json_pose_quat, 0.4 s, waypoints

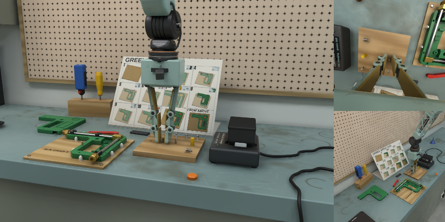R 827 -143 43, 0 0 -100, 0 100 0, 18. Camera -65 -395 349, 94 25 -24, 26 -97 1
{"arm": {"position": [0.827, -0.143, 0.043], "rotation": [0.002, 0.002, -1.000, 0.001], "gripper": 0.018}}

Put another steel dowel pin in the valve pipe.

{"arm": {"position": [0.827, -0.143, 0.044], "gripper": 0.002}}
